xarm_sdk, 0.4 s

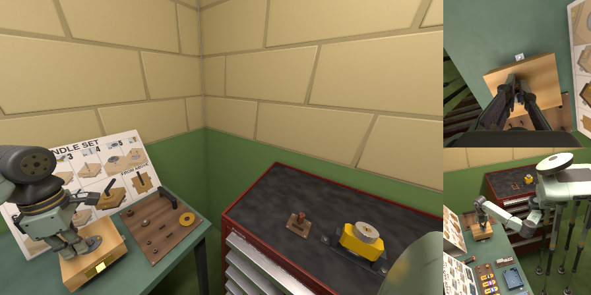R 633 120 88, 0 0 -100, 100 -6 0, 8. Base. Camera 232 -52 475, 75 -51 -42, -57 -82 0
arm.set_servo_cartesian([633.3, 120.1, 88.1, 179.8, 0.0, 86.3])
arm.set_gripper_position(53)
base.move(0.0, 0.0, 0.0)

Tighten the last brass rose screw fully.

arm.set_servo_cartesian([635.8, 118.8, 88.3, 179.8, -0.1, 60.7])
arm.set_gripper_position(0)
